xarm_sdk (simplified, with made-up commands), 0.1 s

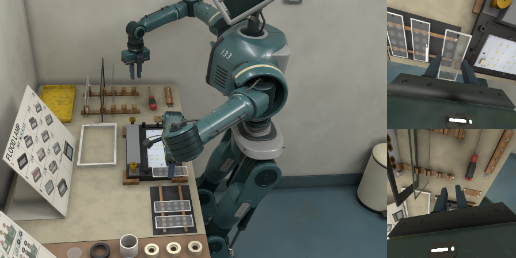R 401 -368 178, 1 -1 -100, -90 -44 -1, 20. L 293 149 95, 1 0 -100, 1 -100 0, 49. Base. Camera 428 1299 1124, -14 -79 -59, -99 13 7
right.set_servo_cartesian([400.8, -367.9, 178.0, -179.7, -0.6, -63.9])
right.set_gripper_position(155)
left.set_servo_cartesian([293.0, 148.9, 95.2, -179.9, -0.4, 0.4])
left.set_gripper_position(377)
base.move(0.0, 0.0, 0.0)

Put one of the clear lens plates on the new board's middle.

right.set_servo_cartesian([401.0, -368.1, 177.9, -179.7, -0.5, -63.9])
left.set_servo_cartesian([298.8, 92.7, 106.2, -179.8, -0.3, 0.3])
left.set_gripper_position(287)
base.move(0.1, 0.0, 0.0)
